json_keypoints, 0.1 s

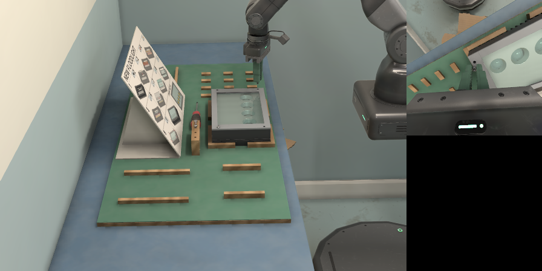R 478 -138 114, 0 0 -100, 38 92 0, 9. Base. Camera 619 1711 932, 2 -87 -49, -100 -1 -3
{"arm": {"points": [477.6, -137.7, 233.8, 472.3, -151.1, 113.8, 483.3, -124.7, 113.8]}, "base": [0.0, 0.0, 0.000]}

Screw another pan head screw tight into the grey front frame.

{"arm": {"points": [478.1, -138.3, 223.9, 474.3, -147.4, 103.9, 481.9, -128.9, 104.0]}}
